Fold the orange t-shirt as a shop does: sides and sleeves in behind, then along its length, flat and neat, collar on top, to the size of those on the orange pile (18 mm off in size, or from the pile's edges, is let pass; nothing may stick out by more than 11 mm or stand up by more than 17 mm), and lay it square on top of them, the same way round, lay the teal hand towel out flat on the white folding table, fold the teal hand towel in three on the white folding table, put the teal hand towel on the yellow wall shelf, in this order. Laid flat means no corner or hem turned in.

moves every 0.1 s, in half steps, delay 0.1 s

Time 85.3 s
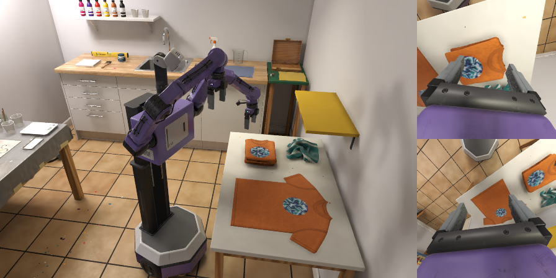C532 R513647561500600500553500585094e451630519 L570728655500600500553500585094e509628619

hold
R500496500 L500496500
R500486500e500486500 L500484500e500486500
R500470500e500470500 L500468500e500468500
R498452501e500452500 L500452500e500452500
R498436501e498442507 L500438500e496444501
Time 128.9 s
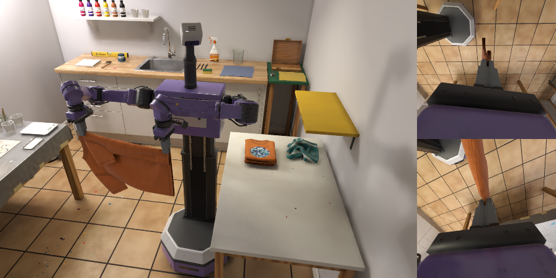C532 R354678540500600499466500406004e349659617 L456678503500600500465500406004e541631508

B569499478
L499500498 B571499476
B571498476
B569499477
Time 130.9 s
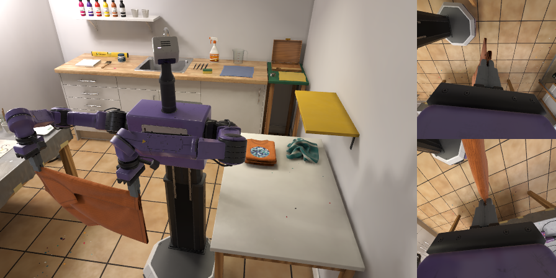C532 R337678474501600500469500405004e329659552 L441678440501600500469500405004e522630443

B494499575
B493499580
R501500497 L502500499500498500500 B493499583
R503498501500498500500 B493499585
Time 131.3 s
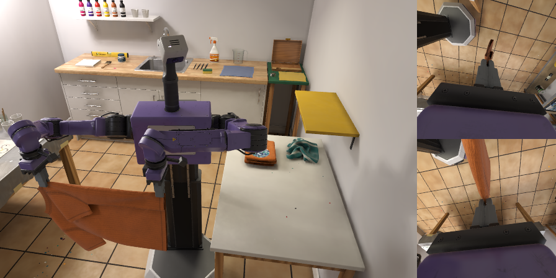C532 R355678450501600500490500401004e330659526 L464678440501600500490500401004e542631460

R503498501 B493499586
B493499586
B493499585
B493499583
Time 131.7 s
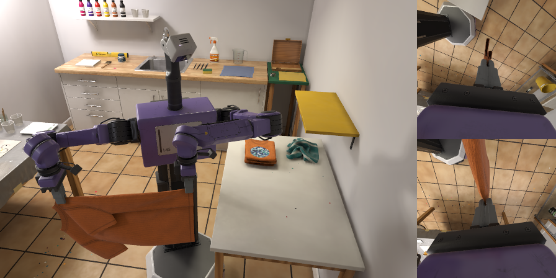C532 R381678429501600500515500401004e338659497 L489678446500600500515500401004e559630484

B493499580
B494499575
B494499570
R498500501 B495499563
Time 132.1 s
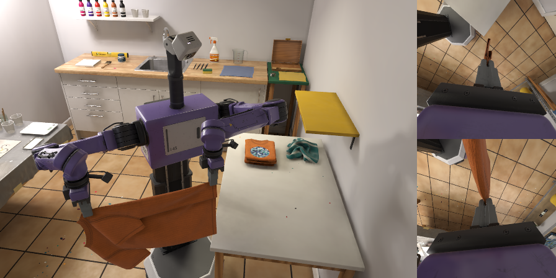C532 R408678416501600500537500407004e352659472 L509678457500600500537500407004e570630510

B495499556
R496500501 B496499548
L497500499 B497499540
B498500531
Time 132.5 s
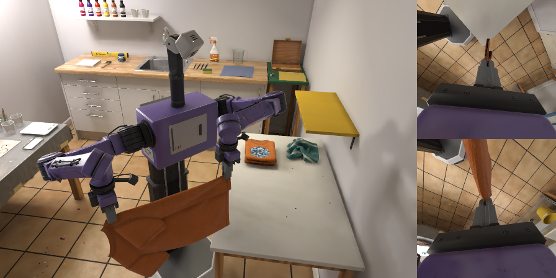C532 R428678411500600500551500414004e365659456 L522678467500600500551500414004e574630530

R498500501 B498500522
B499500512
R496500501 L497498499
hold
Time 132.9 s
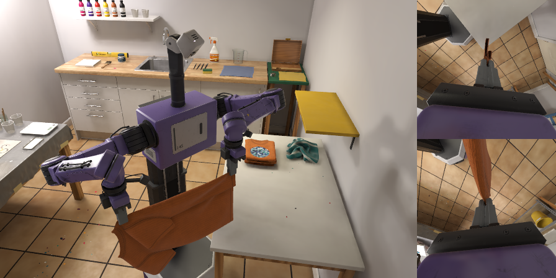C532 R435678410500600500555500417004e371659451 L526678471500600500555500417004e574630538

hold
L500500500
hold
hold
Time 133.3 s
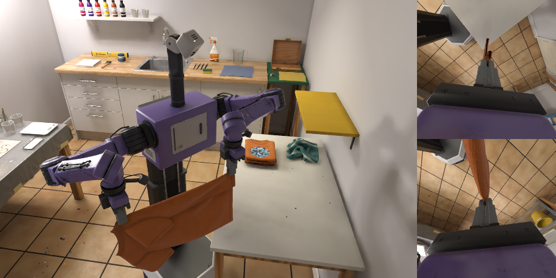C532 R435678410501600500555500417004e370659451 L525678470501600500555500417004e574630538

hold
hold
hold
hold
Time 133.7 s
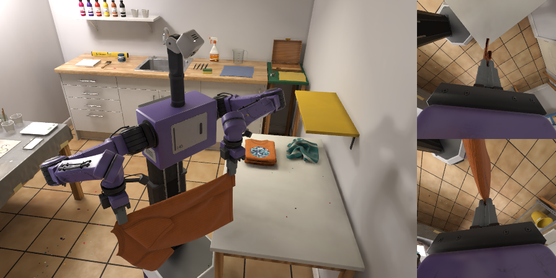C532 R435678410501600500555500417004e370659451 L525678470501600500555500417004e574630538

hold
hold
hold
hold
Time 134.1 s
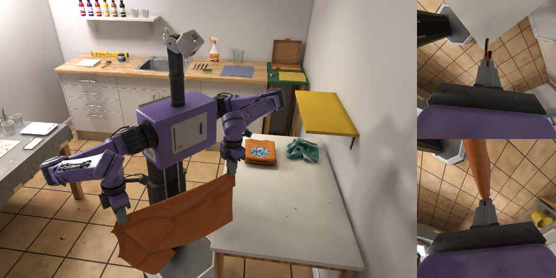C532 R435678410501600500555500417004e370659451 L526678470501600500555500417004e574630538

hold
hold
hold
hold
hold
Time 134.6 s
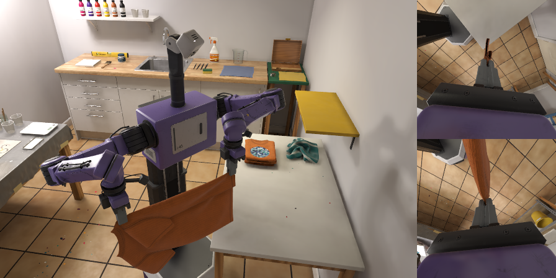C532 R435678410501600500555500417004e370659451 L525678470501600500555500417004e574630538

hold
hold
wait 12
R505500503498502501500 L508500498500502500500
R513500506497504499500 L517500494497504499500
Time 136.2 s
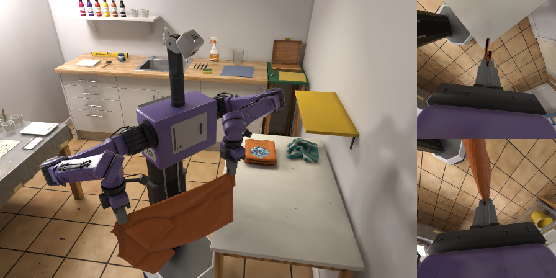C532 R435678410501600500555500417004e370659451 L525678470501600500555500417004e574630538

R523498513495506497500 L534500489495506497500
R535498518492510496500 L551498483492510496500
R548498524490514495500 L570498475490514495500
R558498530488516495500 L583498471488516495500e525532517
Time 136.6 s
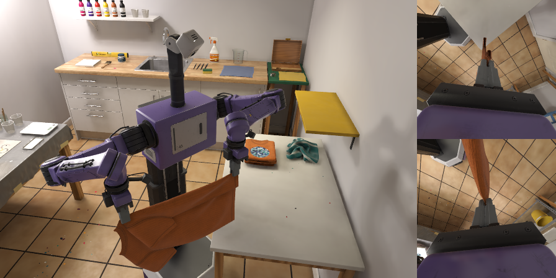C532 R437678412501600498553498415004e371659450 L530678469502600498553498415004e575631539

R565498533487518494500 L594500465486518494500e527540519
R568498535486520494500 L602500463486520494500e528544520
R570498534486522494500 L603502462485522492500e526544521
R569498537485522492500 L604500464485522492500e523544520
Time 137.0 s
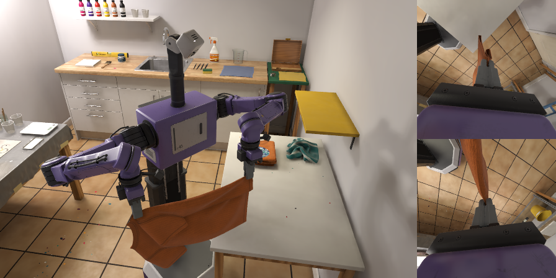C532 R447678417503600491544490411004e373657448 L544678463503600491544490411004e579637542

R569498537485522492500 L603500462483520493500
R569498539485520492500 L603498462483520493500
R571498538486522494500 L602500463484520495500
R571500538486522494500 L598500464486522494500
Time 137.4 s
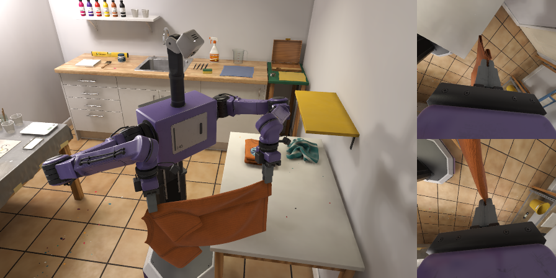C532 R458678422505598482532481407004e378652443 L560678457505598482532481407004e583643545

R572502542486522494500 L594502465486522494500e508536504
R571502544486522496500 L589502465484522495500e506536498
R572502546486522496500 L586504466484522497500e504536499
R574502547487522498500 L582504467485522499500e501530497
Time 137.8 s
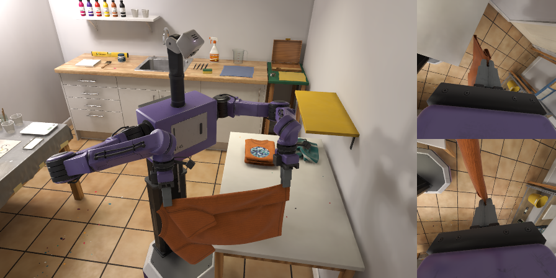C532 R470678429505596473520473406004e386645438 L576678451505596474520473406004e584649545

R575504549487520498500 L580504468485520499500e499524490
R575506549487520498500 L580504468485520499500e496520489
R573506550487522498500 L577504467485522499500e493516485
R573506550487522498500 L577504467485522499500e489514480
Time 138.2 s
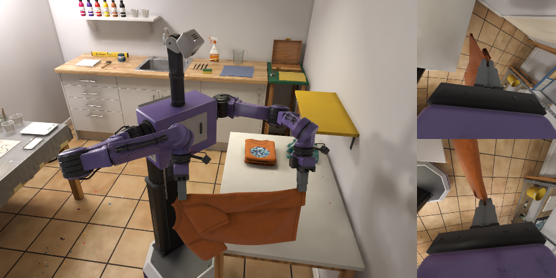C532 R482678436501594465509465407004e401636432 L589679446502594466509466406004e584653544

R573504550487522498500 L576504469487522498500e485510473
R571506551487520498500 L574506470487520498500
R567510550489520497500 L570510475487518498500
R558516550491518497500 L562516482489518497500
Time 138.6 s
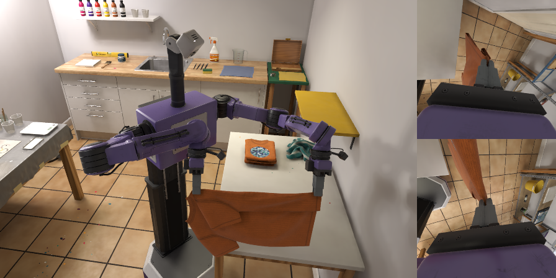C532 R494680444497591458497458409004e420630430 L602680441497591459497459409004e581655540

R548526552495514497500 L549524495493514498500
R538534553497510499500 L538532507497512497500
R527544552502508499500 L526542521501508497500
R519550553506504498500 L519548534504504499500
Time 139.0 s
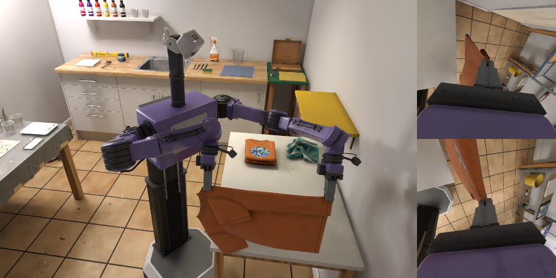C532 R503683453494589455489455412004e436628431 L611683439494589455489455411004e579655537

R513554553510502497500 L514554544508502499500
R512554555512502498500 L512554549510502499500e521534538
R510554556514502498500 L509556554514502498500
R508554558514500498500 L508554556514502498500
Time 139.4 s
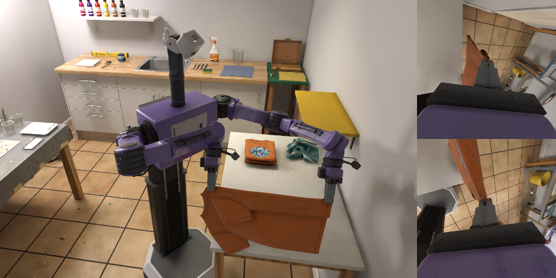C532 R506691461494591459487458410004e444633431 L614692445494591459487458410004e583660542

R508554558516500497500 L508554558516500499500
R509554560516500497500e537558498 L509554560516500499500
R509554560516500497500 L509552560516500499500
R509554560516500497500 L509554560516500497500
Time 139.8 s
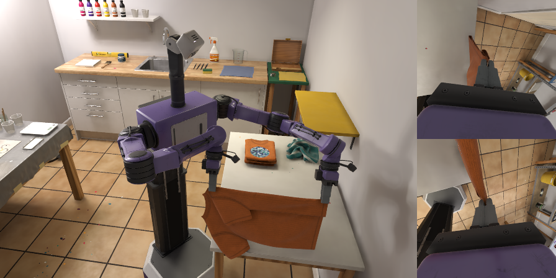C532 R507700470495594466486466407004e450641430 L615700454495594466486466407004e586664549

R509554560516500497500 L509554560516500497500e512520536
R509554560516500499500 L509554560516500497500e509524535
R509554560516500499500 L509554560516500499500
R509554560516500497500 L511552560516500499500
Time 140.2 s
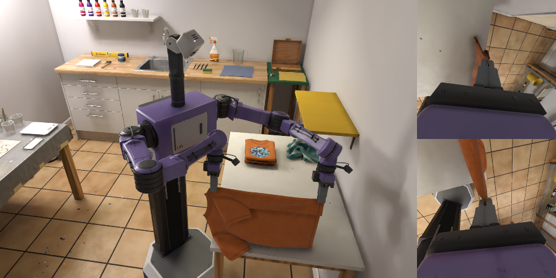C532 R509709480496597474486474405004e456650431 L617709464497597474486474404004e588667555

R509554560516500497500 L509552560516502499500
R508552558516500497500 L509552560516502497500
R508552558516500497500 L508552558514500498500
R510550556514500498500 L508550556514500498500
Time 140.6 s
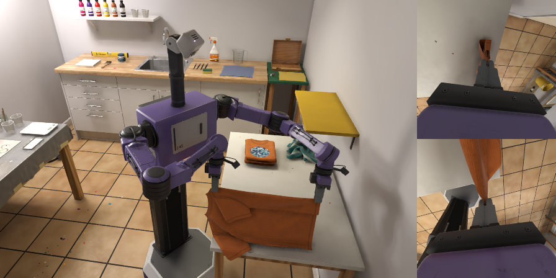C532 R510718490497598483485483403004e461659433 L618718473498599483485483403004e589670561

R508544550514500498500 L508544550512500498500
R505536542512500498500 L505536542512500498500
R504526530 L506528532e501512510
R503518522506500498500 L503518522506500500500
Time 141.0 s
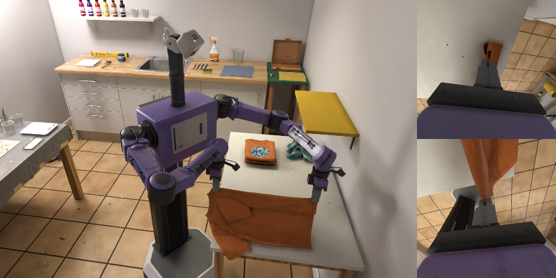C532 R512725498498600490485490402004e464667435 L620725482499599490485490402004e590671566

R502510512 L502510512
hold
L501500502502500499500
hold
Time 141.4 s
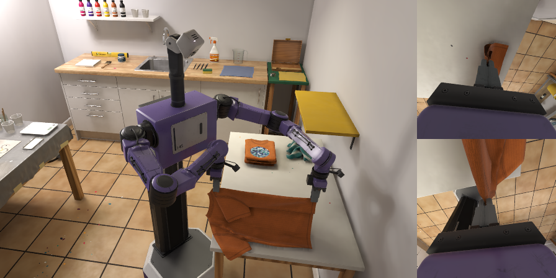C532 R512728501499600493485492401004e465669436 L620728485499600492485492401004e590672567

hold
hold
hold
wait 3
R499504503 L499504503
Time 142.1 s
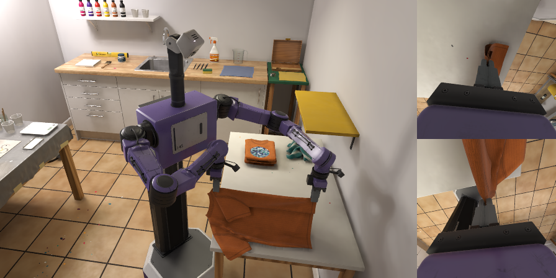C532 R512728501499600493485493401004e465669436 L620728485499600493485493401004e590672566

R501508508502500499500 L501506508
R502514514 L501514516502500499500
R503518522 L503518522
R504524530502500499500 L505526530
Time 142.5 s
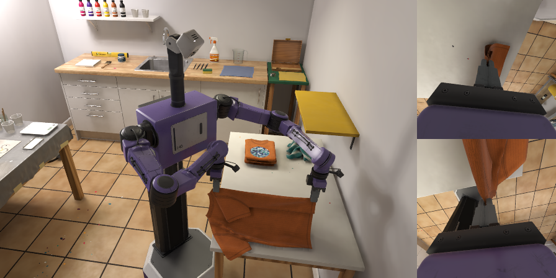C532 R512729502499600493485493401004e465670437 L620729486499600493485493401004e590673567

R506530538504500499500 L505530536504500499500
R506536544 L506536544
R507540548506502500500 L505540549504500501500
R506542551 L508542550504500501500
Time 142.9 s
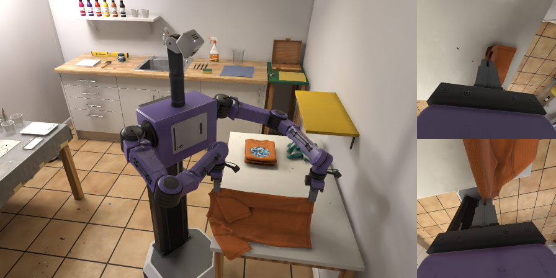C532 R513734508499600495485495401004e468674440 L621734492500600495485495401004e590674572

R508544552506502498500 L508544552e497516537
R506544553506500498500 L508544552506500498500
R506544553 L506544553
R506544553504500499500 L506542551506500498500
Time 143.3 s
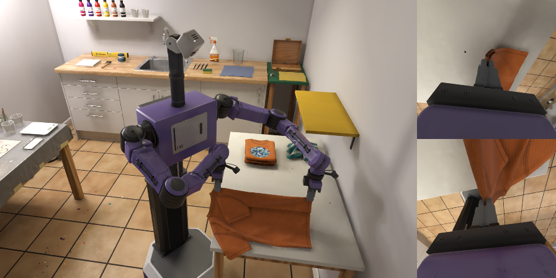C532 R514741517499600497484497401004e472680445 L623741500500600497485497401004e590676578

R506544551504500499500 L506544551
R508544550504500499500 L508544550504500501500
R507542548506500498500 L508544550
R507542548 L507544548
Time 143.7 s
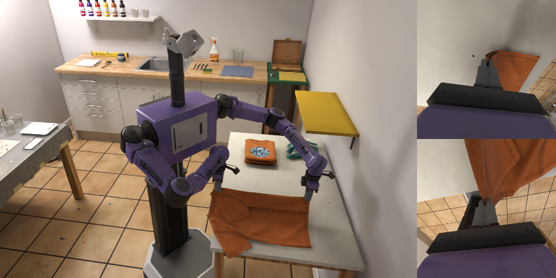C532 R516749525500600499484499401004e475685451 L624748508500600500485500401004e589677583

R507542546 L507544546502500499500
R507542546 L506542544e493512525
R506544544502500499500e507536540 L506542544502500499500
R506544544 L506542544
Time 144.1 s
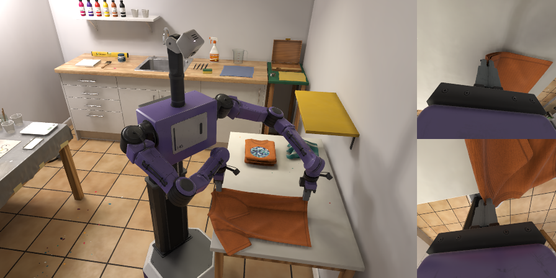C532 R517756532500600500484500401004e478690457 L625756516500600500485500401004e588678587

R506542544 L506544544502500499500
R505542542502500499500 L507542542
R505540541 L507540542502500499500
R505540536 L506538538
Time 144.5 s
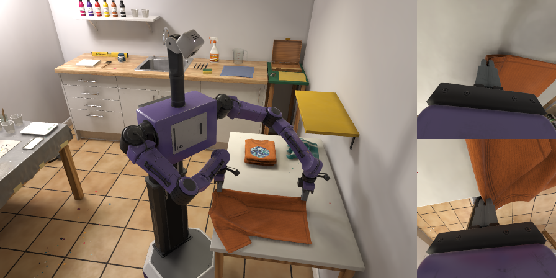C532 R518763539500600501485501401004e479695464 L626763523500600501485501401004e587679591

R505536534502500499500 L505538534
R504534530 L503534528
R502528527 L504530524
R502524518 L502524520
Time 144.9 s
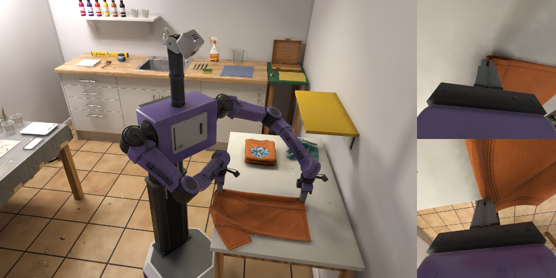C532 R519769545500600502485502401004e480699470 L627769528500600502485502401004e587680593

R501518515 L503518516
R501514510 L502514512
R502510506
R501506504 L499506504
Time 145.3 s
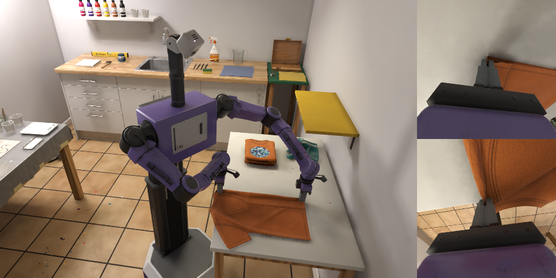C532 R519772547500600502485502401004e480701473 L627772531500600502485502401004e586681594

hold
hold
hold
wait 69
R500500500500500500508 L500500500502500499508
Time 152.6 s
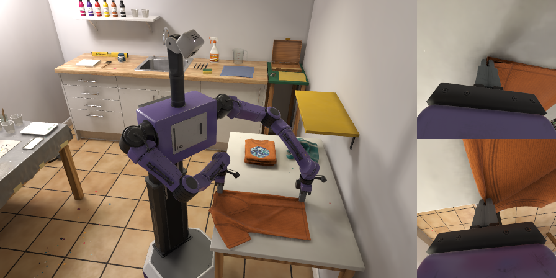C532 R519772548500600502485502401004e480701474 L627772531500600502485502401004e586681594

hold
R500498500500500500510 L500498500500500500510
R500498500500500500504 L500498500500500500505
R500496500 L500494500
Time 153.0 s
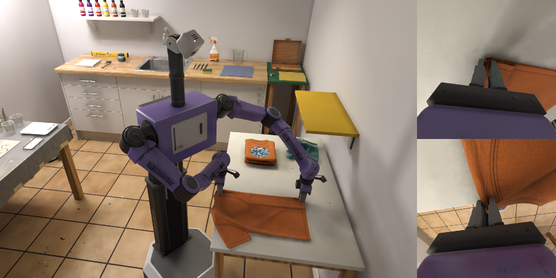C532 R519772548500600502485502401013e480701474 L627772531500600502485502401014e586681594

R500492500500500500509 L499492498500500500508
R499486498500500500519 L499488498498500501517
R499482496498500501500 L499482496
R499476490498500501506 L497476490498500501506
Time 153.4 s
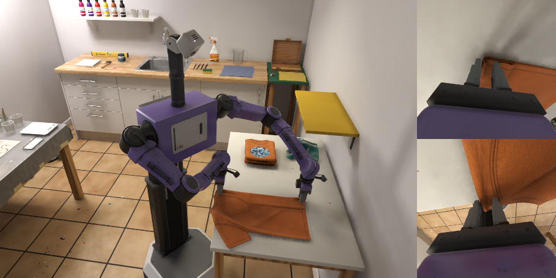C532 R519771548500600502485502401026e480700474 L627771531500600502485502401026e586680594

R501470483 L494470483
R502464472497500499503 L491464473497502499504e502496499
R504460461 L488460464e503498495
R503460444 L483458453e504500486
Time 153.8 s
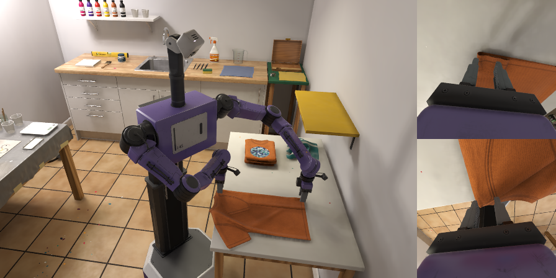C532 R519766545500600501485501401035e481698471 L626766528500600501485501401036e587679595

R504460429 L477460442e506502473
R502466415 L474466433
R503472405 L472472425
R500482395 L470480421
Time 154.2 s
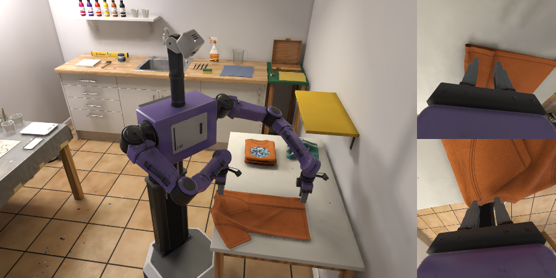C532 R520760533501600501485501401035e479694462 L623760519501600500484500401036e587679592

R499490387 L470488421
R495494382 L468494420
R494498378 L468498420e497518438
R494498376 L467500418e494518435
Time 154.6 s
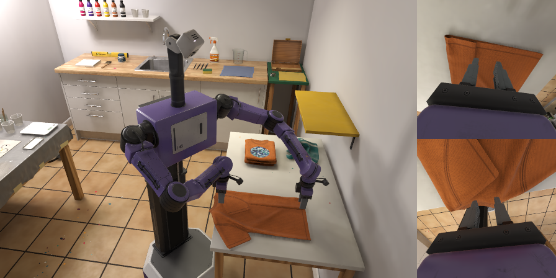C532 R520758515501600501485501401035e471689450 L618758506500600500484500401036e588680583

R495500375 L468500420e491518434
R495500380 L468498422e491512434
R494500384 L469498424e489510434
R496500396 L472500431
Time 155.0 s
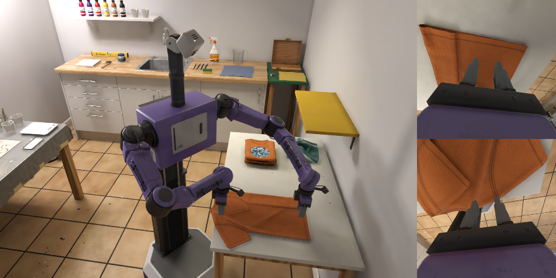C532 R519758496501600501485501401035e460685440 L613758493500600500484501401036e587683572

R496500411498500501500 L477500442
R496500430 L481500456
R498500448 L488500468
R498500467 L491500480
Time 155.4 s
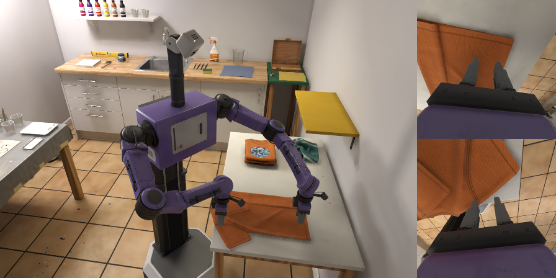C532 R518758481500600500485500401035e452682434 L609758484500600501484501401036e585684563

hold
R500500494
hold
hold
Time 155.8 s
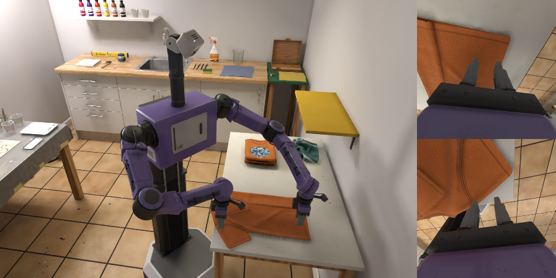C532 R518758478500600500485500401035e450681433 L608758482501600500484500401036e585684560

hold
B501500501
B509500511
B523501527
L504502499 B534501541
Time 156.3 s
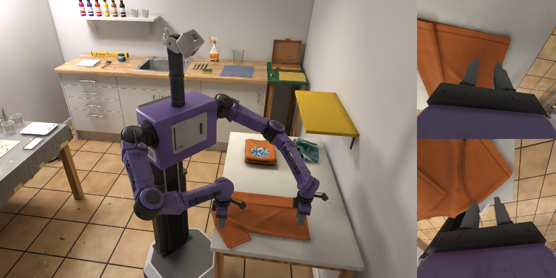C532 R520758478501600500486500401035e452681432 L610757484501600500486500401036e585684561

R510504497 L510508497501498502500 B534501541
L508506498 B523501527
hold
R487494506 L487488504
